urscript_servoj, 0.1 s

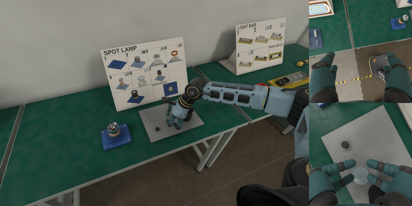R joints 64 68 -83 102 -92 56 -120, 483 -260 26, 18 32 -93, 87 -48 0, 18, tips 19 -16 109, 19 19 108, -19 21 110, -19 -21 110. L joints 64 136 -41 134 -52 73 -95, 302 392 321, 40 -12 -91, -23 -97 3, 112, tips 19 66 131, 19 -66 131, -19 -66 131, -19 66 131. Torso joints 679. Base. Head -23 46. Camera 126 -31 581, 64 -27 -72, -39 -92 0
servoj([1.1210, 1.1805, -1.4505, 1.7829, -1.6118, 0.9826, -2.0938]) # right
rq_move(213) # right
set_thumb([0.019, -0.016, 0.109]) # right
set_index([0.019, 0.019, 0.108]) # right
set_middle([-0.019, 0.021, 0.110]) # right
set_ring([-0.019, -0.021, 0.110]) # right
servoj([1.1212, 2.3791, -0.7130, 2.3448, -0.9023, 1.2721, -1.6528]) # left
rq_move(0) # left
set_thumb([0.019, 0.066, 0.131]) # left
set_index([0.019, -0.066, 0.131]) # left
set_middle([-0.019, -0.066, 0.131]) # left
set_ring([-0.019, 0.066, 0.131]) # left
set_torso([0.679])
set_base([0.000, 0.000, 0.0000])
set_head([-0.4001, 0.8021])

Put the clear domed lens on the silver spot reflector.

servoj([1.1735, 1.2081, -1.4157, 1.8465, -1.6031, 1.0557, -2.0163]) # right
rq_move(217) # right
set_thumb([0.019, -0.015, 0.108]) # right
set_index([0.019, 0.018, 0.108]) # right
set_middle([-0.019, 0.016, 0.108]) # right
set_ring([-0.019, -0.016, 0.108]) # right
servoj([1.1230, 2.3806, -0.7143, 2.3453, -0.9017, 1.2724, -1.6541]) # left
